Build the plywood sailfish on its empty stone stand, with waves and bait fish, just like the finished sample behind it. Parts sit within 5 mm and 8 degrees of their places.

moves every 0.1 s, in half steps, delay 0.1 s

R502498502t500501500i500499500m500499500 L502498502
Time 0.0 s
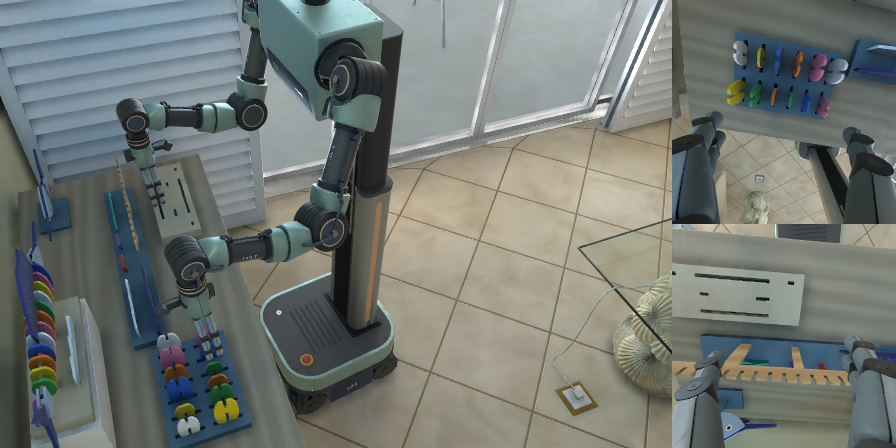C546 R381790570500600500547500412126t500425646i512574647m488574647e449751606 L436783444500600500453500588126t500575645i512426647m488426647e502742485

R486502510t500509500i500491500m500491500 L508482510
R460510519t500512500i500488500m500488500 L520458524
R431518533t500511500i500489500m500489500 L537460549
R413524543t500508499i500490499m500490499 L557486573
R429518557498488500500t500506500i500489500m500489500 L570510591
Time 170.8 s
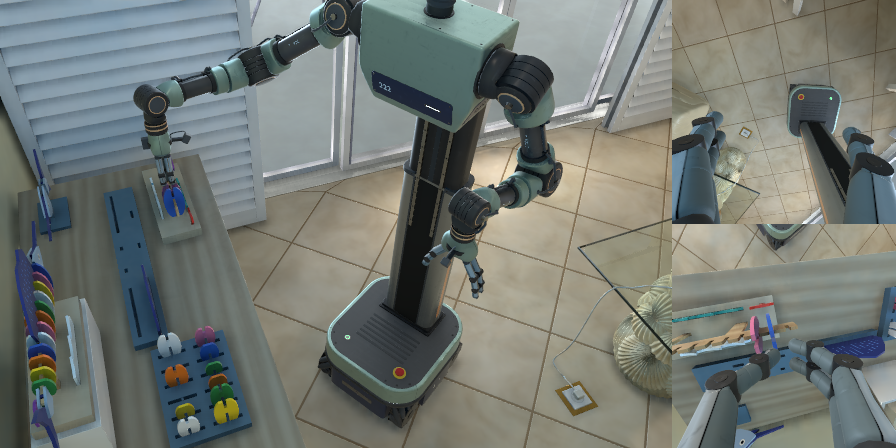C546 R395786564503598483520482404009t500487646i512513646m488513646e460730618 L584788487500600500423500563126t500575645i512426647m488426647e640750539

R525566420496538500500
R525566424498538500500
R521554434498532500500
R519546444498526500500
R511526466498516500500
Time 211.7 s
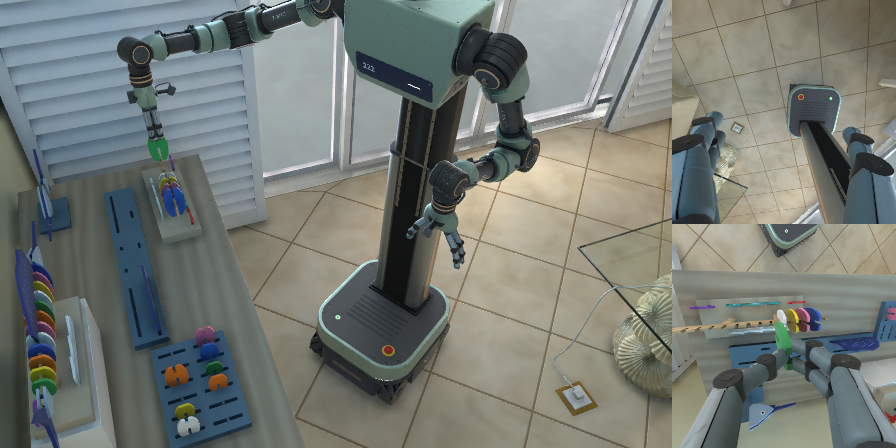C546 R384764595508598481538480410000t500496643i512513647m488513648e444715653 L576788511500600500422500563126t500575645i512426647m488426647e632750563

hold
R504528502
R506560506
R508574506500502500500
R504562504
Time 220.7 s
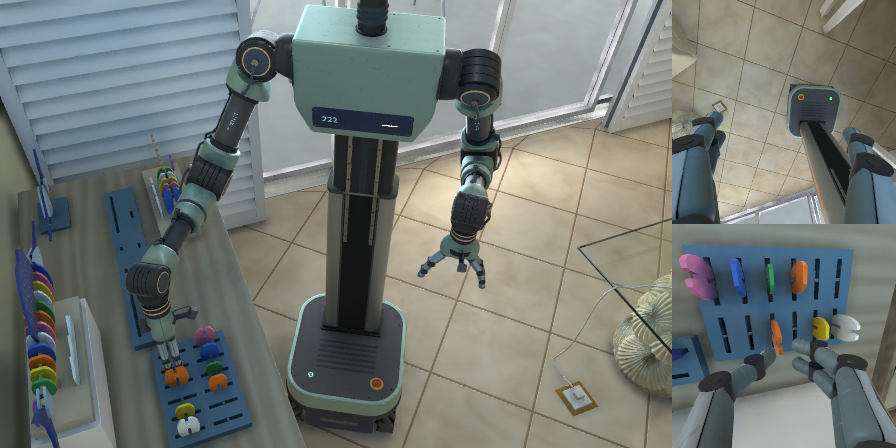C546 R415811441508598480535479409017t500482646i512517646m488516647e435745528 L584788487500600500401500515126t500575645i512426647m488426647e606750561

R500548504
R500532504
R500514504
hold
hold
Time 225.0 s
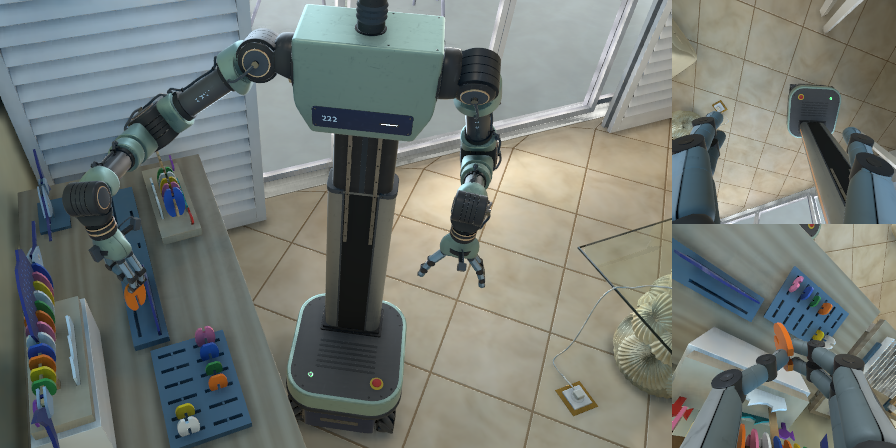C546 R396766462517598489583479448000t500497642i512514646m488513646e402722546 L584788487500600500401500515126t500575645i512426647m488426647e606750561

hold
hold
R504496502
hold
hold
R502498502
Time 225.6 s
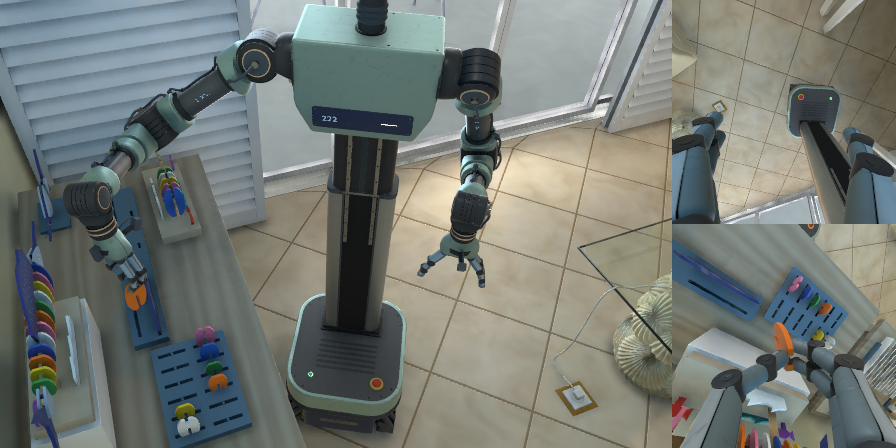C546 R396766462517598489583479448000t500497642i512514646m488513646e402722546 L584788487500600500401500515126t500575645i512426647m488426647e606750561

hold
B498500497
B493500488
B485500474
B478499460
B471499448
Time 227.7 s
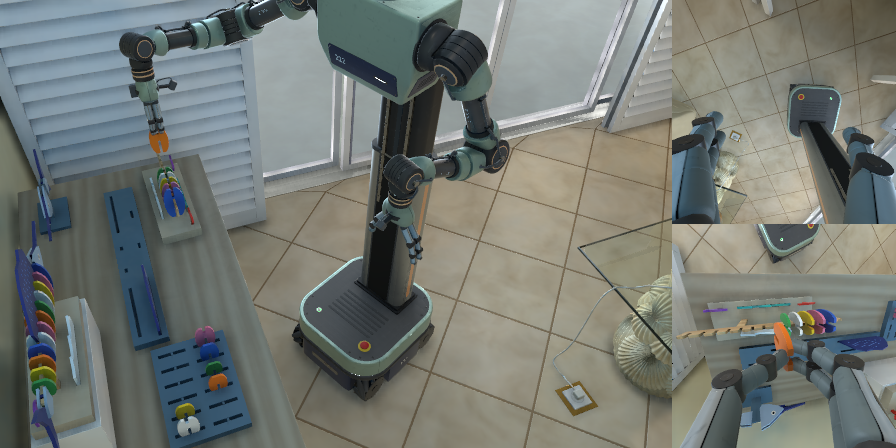C546 R383766603507598480537479409000t500497642i512514646m488513646e436722668 L549788514500600500428500570126t500575645i512426647m488426647e610750561

hold
hold
R506496504500500500500
hold
hold
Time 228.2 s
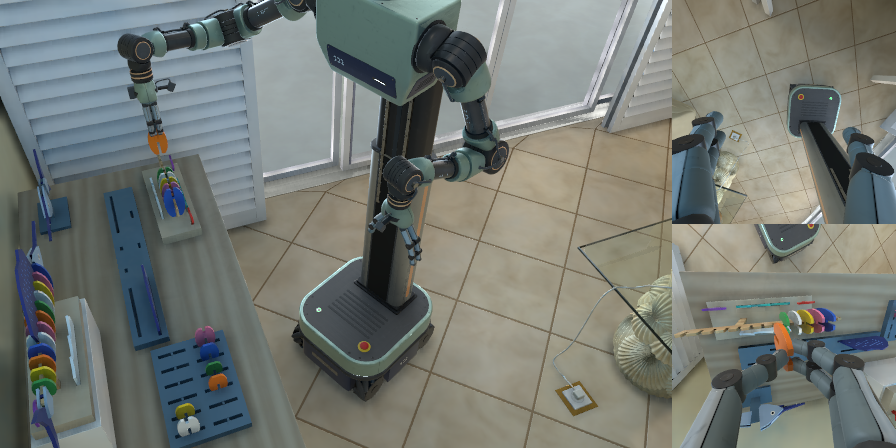C546 R382766603507598481537479409000t500497642i512514646m488513646e435722667 L549788514500600500428500570126t500575645i512426647m488426647e610750561

hold
hold
R502530498496496500500
R502562496492492502500
R502574498
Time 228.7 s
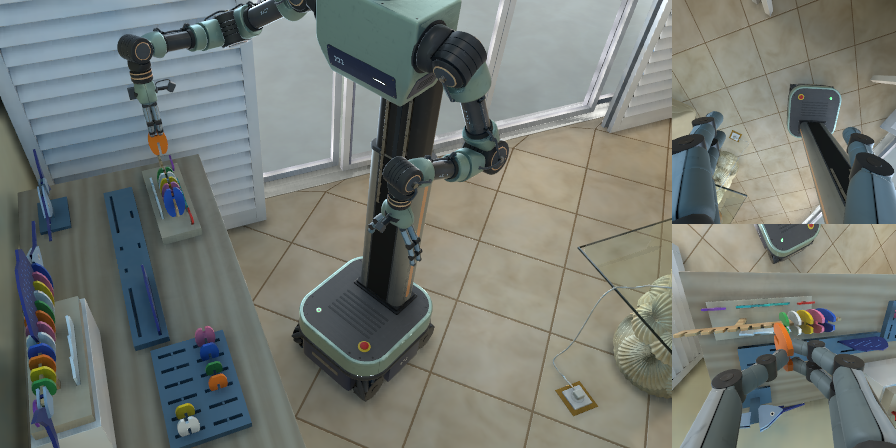C546 R382770602508597479539478410000t500497642i512514646m488513646e437724666 L549788514500600500428500570126t500575645i512426647m488426647e610750561

R502556500498496500500
R502532500
hold
R502498500
hold
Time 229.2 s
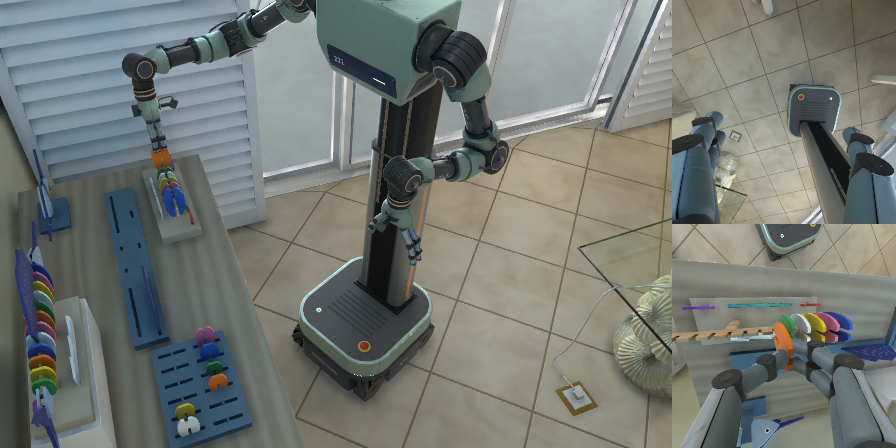C546 R382780602509597478541476412000t500497642i512514646m488513646e439728664 L549788514500600500428500570126t500575645i512426647m488426647e610750561

hold
hold
hold
R500498500
hold
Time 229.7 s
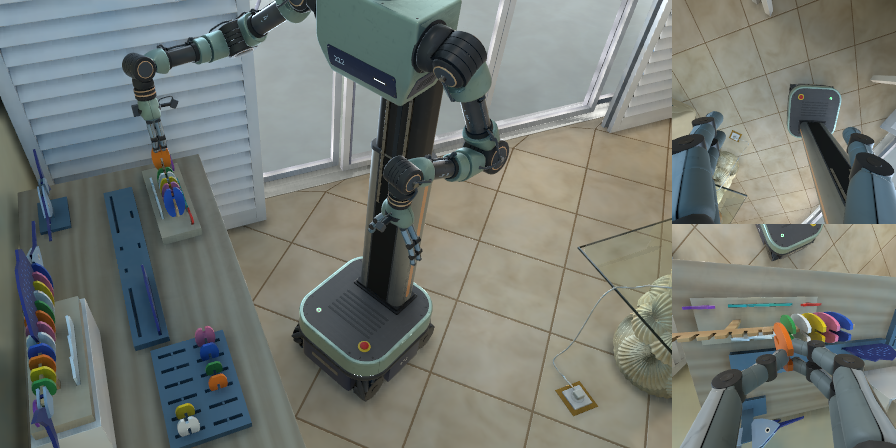C546 R382781602509597478541476412000t500497642i512514646m488513646e439728664 L549788514500600500428500570126t500575645i512426647m488426647e610750561

hold
hold
R504508500498500502500
R506520500
R506534502
R504540500
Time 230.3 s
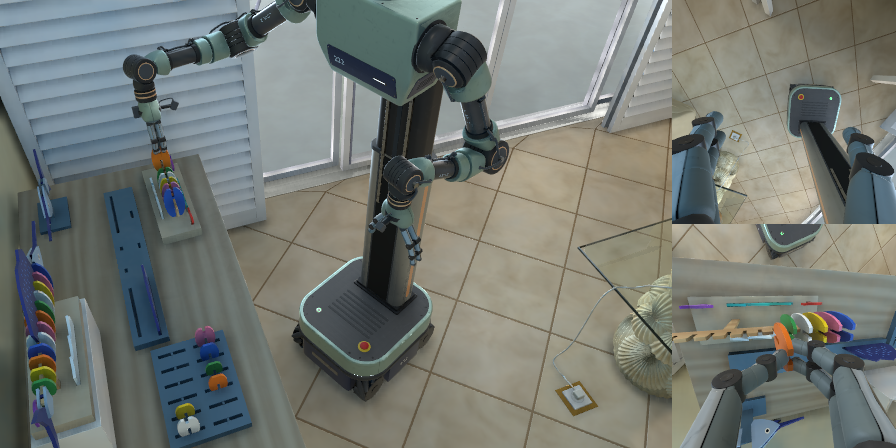C546 R382784602508597477541476412000t500497642i512514646m488513646e440729664 L549788514500600500428500570126t500575645i512426647m488426647e610750561

R504544500
R502542500
R502538500
R502532502
R504518500
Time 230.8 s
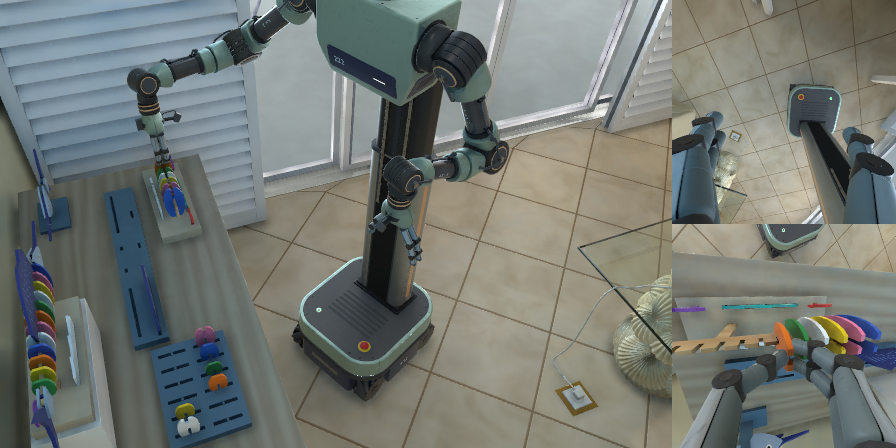C546 R382795602508597477541476412000t500497642i512514646m488513646e443734660 L549788514500600500428500570126t500575645i512426647m488426647e610750561

hold
R502498500
hold
Rt500491503i500501501m500499500
Rt500484504m500499500
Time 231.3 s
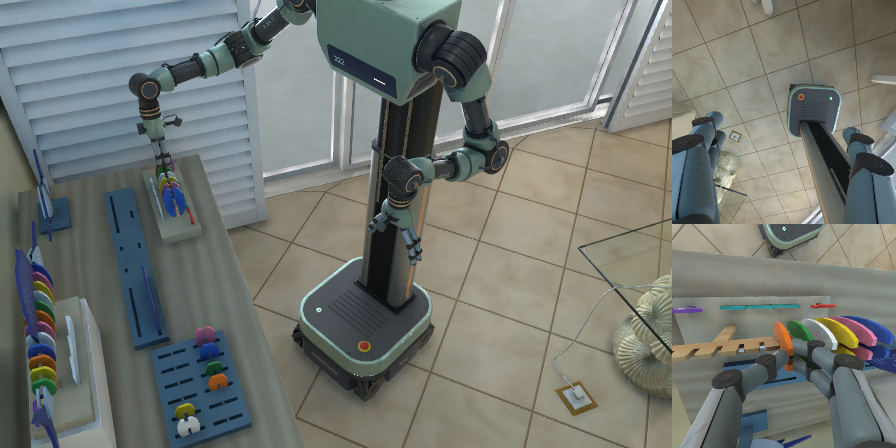C546 R382796602508597477541476412000t500497642i512514646m488513647e443734660 L549788514500600500428500570126t500575645i512426647m488426647e610750561

Rt500479504i500501501
Rt500489502m500501500
Rt500502500
Rt500509499i500499499
hold
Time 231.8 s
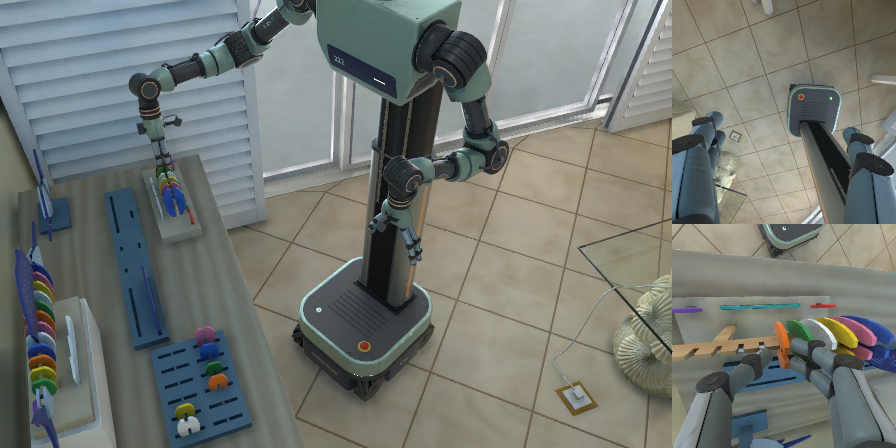C546 R382796602508597477541476412016t500482646i512515647m488513647e443734660 L549788514500600500428500570126t500575645i512426647m488426647e610750561

Rm500501500
hold
hold
hold
R504470500t500495500i500502500m500502500
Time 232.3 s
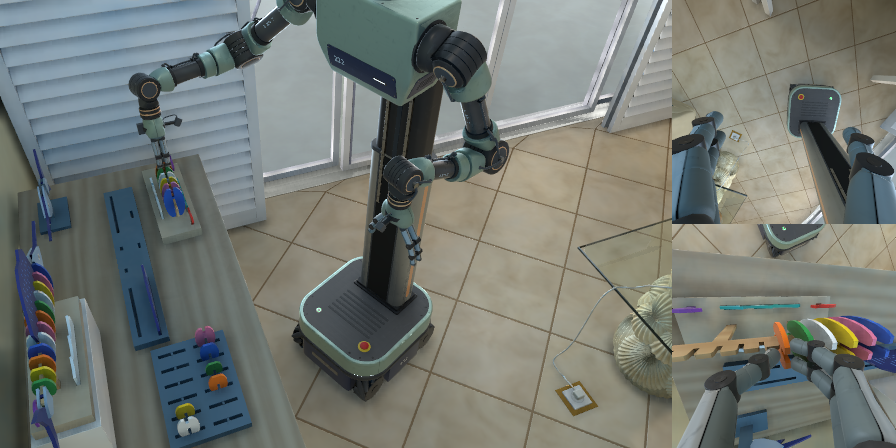C546 R382796602508597477541476412010t500487645i512514646m488514647e443734660 L549788514500600500428500570126t500575645i512426647m488426647e610750561

R502442498500502500500
R496428490500508500500
R490436480500516500500
R485476466502524500500
R479524454502530498500
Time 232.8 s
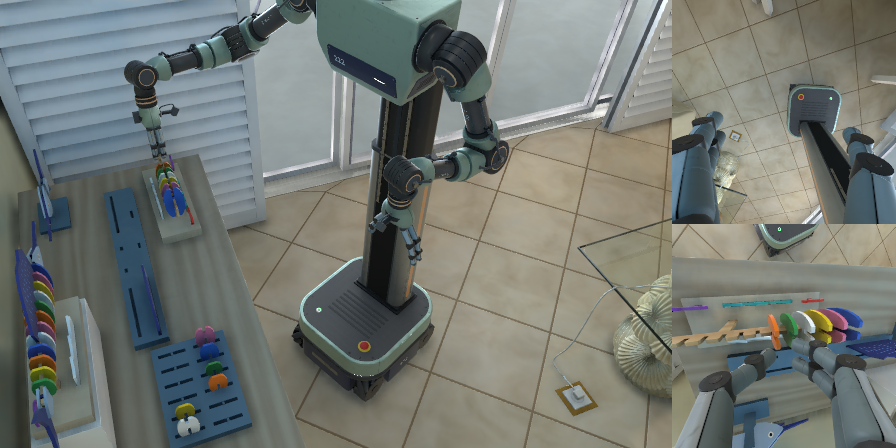C546 R380783599506597477534476409017t500483645i512516646m488516647e440731659 L549788514500600500428500570126t500575645i512426647m488426647e610750561

R477554448502532498500
R477560450504534500500
R477560452504534500500
R479558454502534500500
R481550460502528500500
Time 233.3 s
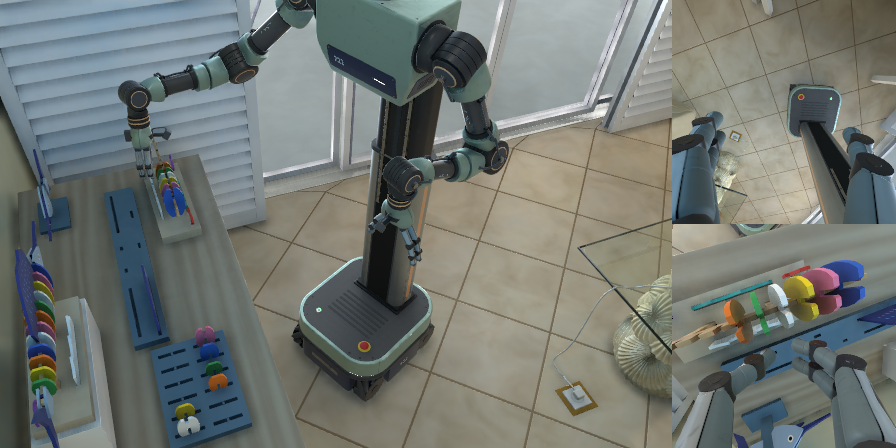C546 R373798586501598478506478403017t500482645i512516646m488516647e441737639 L549788514500600500428500570126t500575645i512426647m488426647e610750561

R485542466502522500500
R492522480502514502500
R498506494
hold
hold
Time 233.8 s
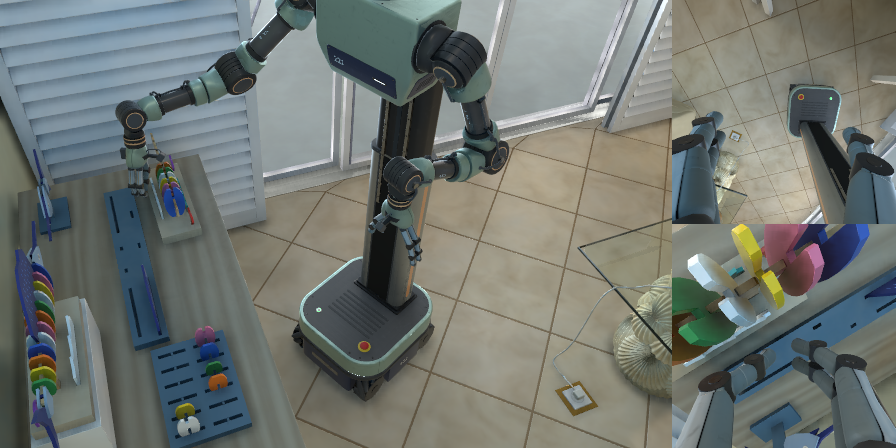C546 R370805580498598480492480402017t500482645i512516646m488516647e440737631 L549788514500600500428500570126t500575645i512426647m488426647e610750561

hold
hold
B501503504
B504511515
B508523531
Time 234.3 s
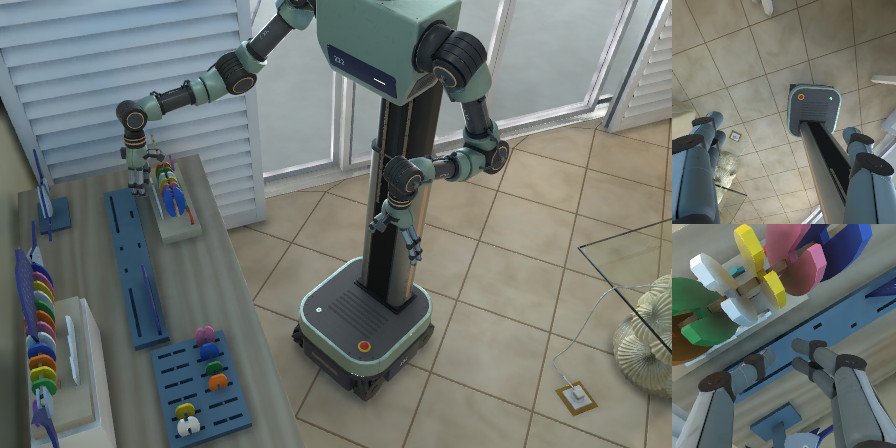C546 R371805579498598479493479402017t500482645i512516646m488516647e441737628 L550788514500600500428500569126t500575645i512426647m488426647e612750560

B511535547
B513545560
B515552568
B516556573
B516556574
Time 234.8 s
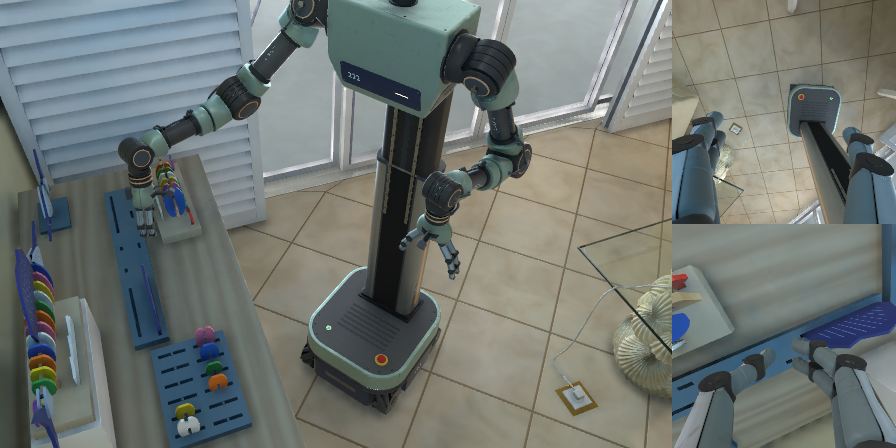C546 R391805526502598480512480403017t500482645i512516646m488516647e451737585 L579789496500600500416500554126t500575645i512426647m488426647e633749554

B514552570
B513546562
B510536549
B507524534
B504512518
